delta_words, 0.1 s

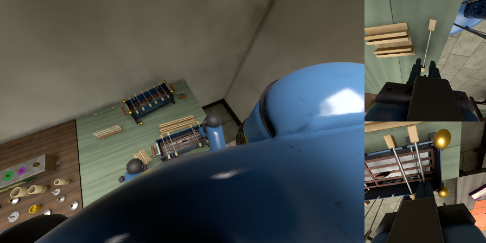R 145 748 254, 0 100 -1, 93 0 37, 4. L -259 834 41, -16 98 -7, 40 0 -92, 23. Base. Camera 890, 0 90 43, 100 0 0

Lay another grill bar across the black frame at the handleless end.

R down 6 close 4 L down 6 B500500500
